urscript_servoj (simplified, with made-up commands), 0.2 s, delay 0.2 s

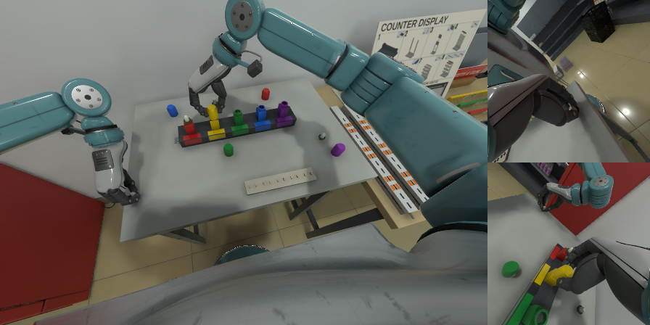R joints 90 22 -67 83 92 -74 -29, 554 -16 97, 0 -2 -100, 7 100 -2, 22, tips 15 26 124, 24 63 125, 7 63 125. L joints 95 43 -92 100 119 -106 -120, 390 225 25, -10 0 -100, 100 0 -10, 4, tips 15 -38 124, 23 -57 125, 6 -56 125. Torso joints 187. Base. Camera 186 -16 422, 48 -12 -87, -25 -97 0
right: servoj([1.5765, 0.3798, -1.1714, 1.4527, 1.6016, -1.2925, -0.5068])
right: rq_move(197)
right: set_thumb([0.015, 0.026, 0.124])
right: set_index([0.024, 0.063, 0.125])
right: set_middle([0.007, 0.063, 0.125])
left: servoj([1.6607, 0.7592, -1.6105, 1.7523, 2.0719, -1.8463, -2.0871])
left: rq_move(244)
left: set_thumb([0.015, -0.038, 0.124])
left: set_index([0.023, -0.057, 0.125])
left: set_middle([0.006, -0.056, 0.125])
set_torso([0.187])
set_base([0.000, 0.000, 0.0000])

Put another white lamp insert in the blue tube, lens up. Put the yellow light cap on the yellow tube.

right: servoj([1.5873, 0.4420, -1.2682, 1.8116, 1.0160, -1.3183, 0.6866])
right: rq_move(237)
right: set_thumb([0.018, 0.050, 0.117])
right: set_index([0.022, 0.052, 0.121])
right: set_middle([0.006, 0.052, 0.121])
left: rq_move(255)
left: set_thumb([0.015, -0.047, 0.121])
left: set_index([0.022, -0.053, 0.123])
left: set_middle([0.006, -0.052, 0.123])
set_base([0.000, 0.000, -0.0002])
